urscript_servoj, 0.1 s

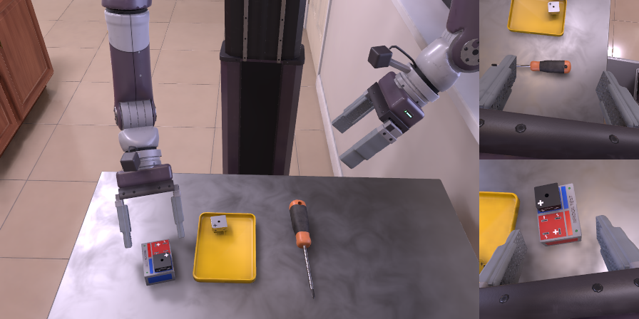R joints 5 61 66 41 -30 -35 -171, 552 -165 42, 68 23 -70, 32 -95 0, 82. L joints 17 55 8 104 68 44 9, 450 156 205, 10 -64 -76, -99 -2 -11, 94. Torso joints 938. Camera 1011 16 660, -74 -5 -67, -8 100 1
servoj([0.0807, 1.0673, 1.1442, 0.7090, -0.5208, -0.6057, -2.9862]) # right
rq_move(33) # right
servoj([0.2923, 0.9648, 0.1389, 1.8124, 1.1875, 0.7675, 0.1580]) # left
rq_move(0) # left
set_torso([0.938])

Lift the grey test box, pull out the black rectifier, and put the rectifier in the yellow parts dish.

servoj([0.0730, 1.1558, 1.0959, 0.6524, -0.5168, -0.5911, -2.9798]) # right
servoj([0.2929, 0.9648, 0.1391, 1.8128, 1.1869, 0.7683, 0.1577]) # left
